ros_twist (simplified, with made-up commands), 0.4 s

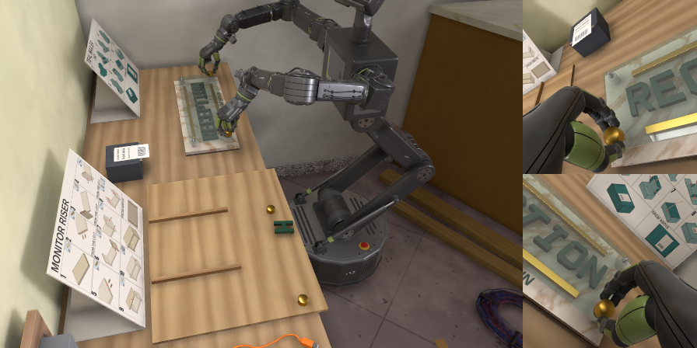R 517 -415 67, -1 1 -100, 99 11 -1, 19, tips 14 31 123, 24 65 125, 6 64 125, -10 41 58, -22 41 52. L 512 56 66, 0 0 -100, -96 -28 0, 18, tips 17 -30 124, 23 -62 125, 7 -64 125, -10 -41 58, -21 -40 52. Base. Camera 689 1367 984, -17 -74 -65, -98 21 1

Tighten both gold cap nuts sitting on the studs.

right_twist: {linear: {x: 0.000, y: 0.002, z: -0.001}, angular: {x: -0.02, y: 0.00, z: -1.56}}
right_gripper: {position: 0.003}
right_thumb: {thumb_x: 0.001, thumb_y: -0.006, thumb_z: 0.002}
right_index: {index_x: 0.000, index_y: 0.002, index_z: 0.001}
right_middle: {middle_x: 0.000, middle_y: 0.005, middle_z: 0.003}
right_ring: {ring_x: 0.000, ring_y: 0.003, ring_z: -0.002}
right_little: {little_x: -0.001, little_y: 0.001, little_z: -0.003}
left_twist: {linear: {x: -0.001, y: 0.002, z: -0.001}, angular: {x: 0.00, y: 0.01, z: -1.57}}
left_gripper: {position: 0.003}
left_thumb: {thumb_x: -0.001, thumb_y: -0.001, thumb_z: 0.001}
left_index: {index_x: 0.000, index_y: -0.002, index_z: 0.002}
left_middle: {middle_x: 0.000, middle_y: 0.000, middle_z: 0.000}
left_ring: {ring_x: -0.001, ring_y: -0.004, ring_z: -0.005}
left_little: {little_x: 0.000, little_y: 0.000, little_z: 0.000}
cmd_vel: {linear: {x: 0.000, y: 0.000}, angular: {z: 0.000}}
